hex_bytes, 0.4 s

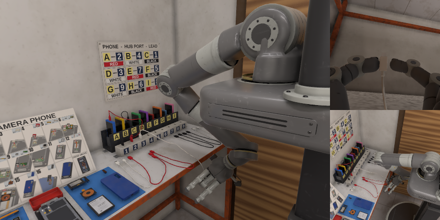R 159 592 838, -51 75 42, -60 4 -80, 16, tips 0 -21 158, 30 121 160, 0 18 160, -30 123 158. Base. Camera 1267, -1 27 96, 100 4 0

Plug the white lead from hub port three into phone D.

800800800800800800F6F80082D8038008008008007C9800800800800800800800
